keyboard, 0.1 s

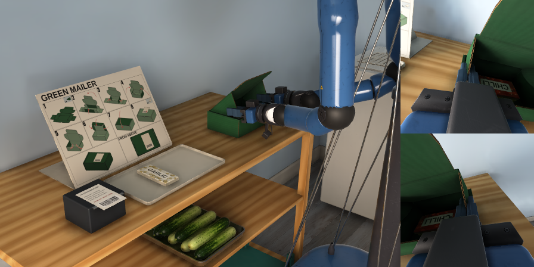R 240 637 1861, -74 15 65, 67 4 75, 6. L 115 637 1707, -78 16 61, 61 -3 79, 6. Base. Camera 731, 0 39 92, 100 0 0

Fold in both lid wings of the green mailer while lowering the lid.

R> x6 L> x6
